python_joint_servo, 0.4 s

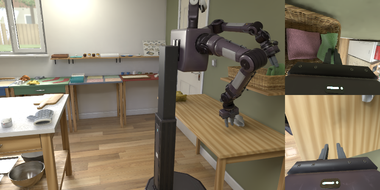R joints 44 78 -112 127 -8 -39 13, 248 -240 120, 26 14 -95, 97 -5 26, 26. L joints 114 -7 -106 67 -51 19 -2, 562 -210 491, 25 -44 -86, -1 -89 45, 8. Torso joints 932. Base. Camera -589 -1359 676, 21 94 -27, 98 -22 0
right.servo_j([0.765, 1.369, -1.953, 2.208, -0.138, -0.673, 0.225])
right.gripper.move(0.026)
left.servo_j([1.994, -0.115, -1.843, 1.166, -0.891, 0.334, -0.033])
left.gripper.move(0.008)
torso.move(0.932)
base.move(0.000, 0.000, 0.000)

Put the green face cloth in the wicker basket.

left.servo_j([1.963, -0.022, -1.851, 1.274, -0.849, 0.278, -0.033])
left.gripper.move(0.005)
